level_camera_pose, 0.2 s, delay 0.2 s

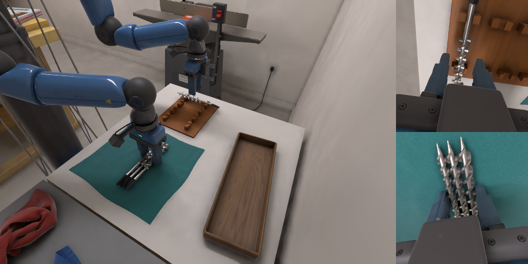R -123 487 405, 0 100 0, 86 0 -50, 41. L 8 429 704, 0 100 0, -49 0 -87, 38. Base. Camera 1323, 3 69 73, 100 -4 0
R469622351500600500586500450041 L502607426500600500451500413038 B500500500

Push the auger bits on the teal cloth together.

R469622352500600500586500450039 L502609426500600500451500413038
